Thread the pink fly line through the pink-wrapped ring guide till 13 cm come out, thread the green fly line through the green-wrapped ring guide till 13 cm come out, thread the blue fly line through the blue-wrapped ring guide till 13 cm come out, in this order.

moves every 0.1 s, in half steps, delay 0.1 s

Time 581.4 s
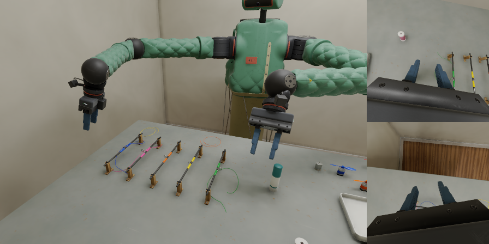C526 R404589428469595502506500600050e429532555 L549587370468579447415500552040e687548441

hold
hold
hold
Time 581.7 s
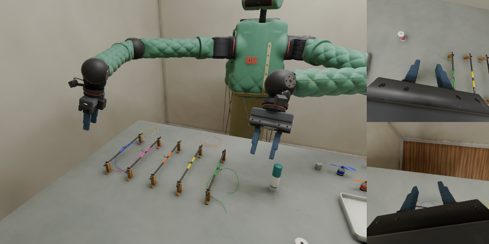C526 R404589428469595502506500600050e429532555 L549587370468579447415500552040e687548441

done
